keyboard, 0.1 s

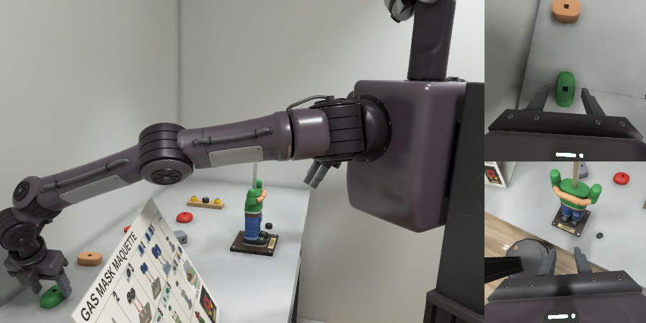R 223 332 1190, -48 87 -15, -30 0 95, 35. L -419 503 827, 7 89 45, 99 -1 -14, 64. Base. Camera 536, 1 22 97, 100 -3 0

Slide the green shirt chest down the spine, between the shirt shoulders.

L> f5 w2 x40
